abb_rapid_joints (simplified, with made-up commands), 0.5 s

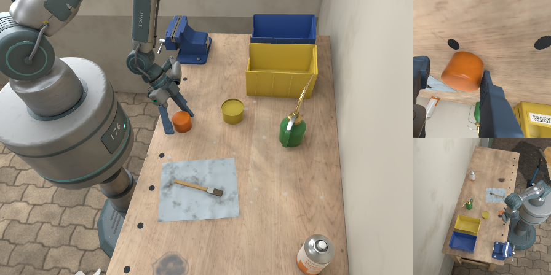R joints -48 61 141 46 -47 29, 346 151 23, 54 -20 -82, 36 93 0, 90. Torso joints 380. Camera 613 -477 824, -19 55 -81, 98 18 -11
MoveAbsJ [-47.7,61.0,141.2,46.4,-47.4,29.2], v10, fine, tool0;
g_MoveTo 89.8;
Set_torso [380.4];

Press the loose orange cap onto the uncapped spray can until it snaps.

MoveAbsJ [-47.5,61.1,141.5,46.1,-47.6,29.3], v10, fine, tool0;
g_MoveTo 49.8;
